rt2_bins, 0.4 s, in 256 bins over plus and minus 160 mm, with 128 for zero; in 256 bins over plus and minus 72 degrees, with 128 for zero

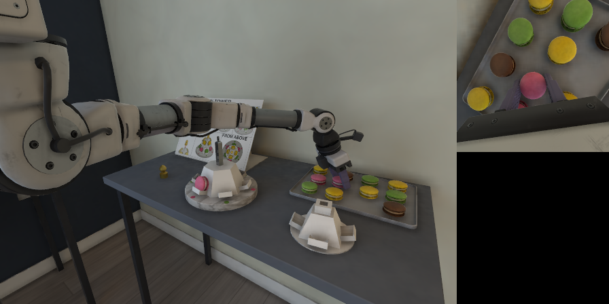R 858 -372 879, 22 -35 -91, -87 -49 -2, 47. Base. Camera 104 -311 1225, 87 38 -32, 39 -92 -5

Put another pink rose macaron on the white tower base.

0 122 144 174 140 129 125 159 128 128 128
